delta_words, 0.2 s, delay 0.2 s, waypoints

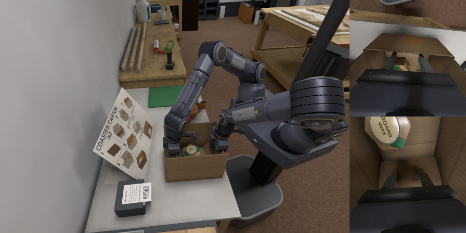R -33 690 480, -11 99 -1, 8 0 -100, 60. L 165 691 496, -17 98 -1, 9 0 -100, 60. Base. Camera 1591, -2 68 74, 100 3 0

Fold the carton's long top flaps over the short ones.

R right 21 up 133 away 23 tipnear 2 tipright 4 close 35 L left 18 up 132 near 23 tipnear 1 cw 1 tipleft 7 close 35 B500500501
